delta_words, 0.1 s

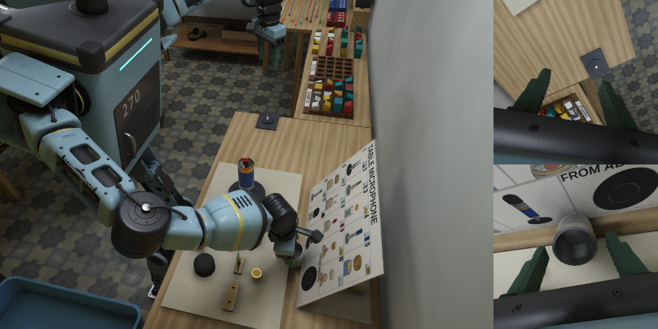R 116 818 474, 26 96 10, -19 15 -97, 74. L 63 524 1007, 2 100 0, -60 1 80, 62. Base. Camera 889, -1 71 70, 100 2 0

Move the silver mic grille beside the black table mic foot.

R right 6 down 12 away 1 tipaway 0 L right 0 B500500500
